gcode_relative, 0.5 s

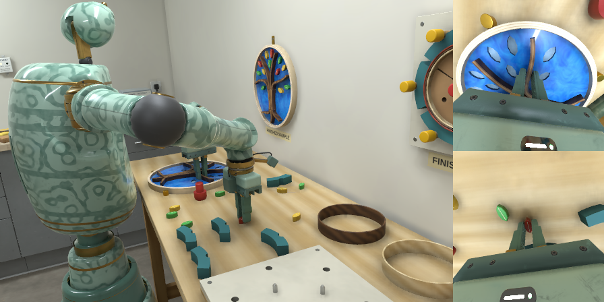R 384 -365 18, 0 0 -100, 14 -99 0, 15. L 379 -12 25, 0 0 -100, -98 -20 0, 14. Base. Camera 76 -1134 416, 33 91 -26, 93 -36 -8

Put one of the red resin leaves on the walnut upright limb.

T1 G91 G1 X0.4 Y6.3 Z47.9 A0.0 B0.0 C-1.0 S0.0
T2 G91 G1 X12.6 Y8.7 Z60.4 A0.0 B-0.1 C12.8 S42.4
